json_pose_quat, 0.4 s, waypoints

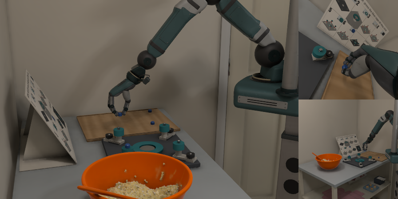R 548 354 108, -1 -1 -100, 82 57 -1, 12, tips 15 32 124, 24 59 125, 7 58 125. Base. Camera -313 1590 606, 48 -83 -28, -86 -50 0
{"arm": {"position": [0.548, 0.354, 0.108], "rotation": [0.002, -0.464, -0.886, 0.005], "gripper": 0.012, "thumb": [0.015, 0.032, 0.124], "index": [0.024, 0.059, 0.125], "middle": [0.007, 0.058, 0.125]}, "base": [0.000, 0.000, 0.000]}

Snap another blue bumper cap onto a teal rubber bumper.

{"arm": {"position": [0.503, 0.429, 0.109], "rotation": [0.001, -0.403, -0.915, 0.007], "gripper": 0.000, "thumb": [0.016, 0.038, 0.123], "index": [0.023, 0.057, 0.125], "middle": [0.007, 0.055, 0.124]}}
